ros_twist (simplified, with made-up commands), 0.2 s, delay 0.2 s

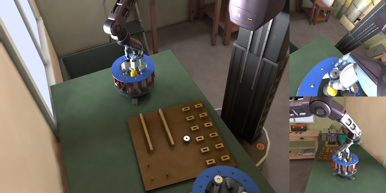R 461 -325 1036, 13 -5 -99, -93 35 -14, 38, tips 12 14 105, 20 64 105, 5 65 105, -8 34 55, -18 33 50. Base. Camera 1038 526 1853, -40 -56 -73, -75 65 -9

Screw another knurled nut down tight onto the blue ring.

twist: {linear: {x: -0.001, y: -0.003, z: 0.000}, angular: {x: -0.01, y: 0.01, z: 0.10}}
gripper: {position: 0.038}
thumb: {thumb_x: 0.000, thumb_y: 0.000, thumb_z: 0.000}
index: {index_x: 0.000, index_y: 0.000, index_z: 0.000}
middle: {middle_x: 0.000, middle_y: 0.000, middle_z: 0.000}
ring: {ring_x: 0.000, ring_y: 0.000, ring_z: 0.000}
little: {little_x: 0.000, little_y: 0.000, little_z: 0.000}
cmd_vel: {linear: {x: 0.000, y: 0.000}, angular: {z: 0.00}}
